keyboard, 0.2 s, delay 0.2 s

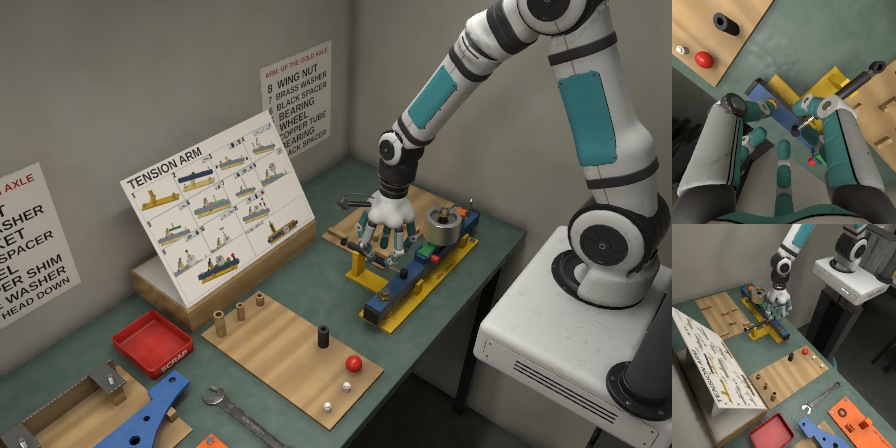R 115 789 927, -8 99 -7, 75 11 65, 46, tips 0 -31 146, 30 -10 147, 19 25 147, -19 25 147, -30 -9 146. Base. Camera 953, 1 61 79, 100 -2 0

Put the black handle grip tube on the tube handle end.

> a30 f18 s31 i1 q5 l1 x1
